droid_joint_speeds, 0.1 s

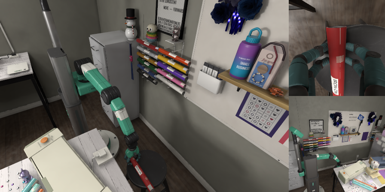R joints 85 92 52 0 36 -83, 117 -591 472, 0 0 -100, 100 -3 0, 33, tips 18 -24 146, 18 25 146, -18 25 146, -18 -24 146. Torso joints 710. Camera -195 -1173 1546, 46 66 -60, 82 -57 1

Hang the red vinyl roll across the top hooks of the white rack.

[0.00, 0.00, 0.00, 0.00, 0.00, 0.00, 0.87, 0.000, 0.031, -0.021, 0.000, -0.040, -0.034, 0.000, -0.040, -0.034, 0.000, 0.038, -0.035, 0.000]
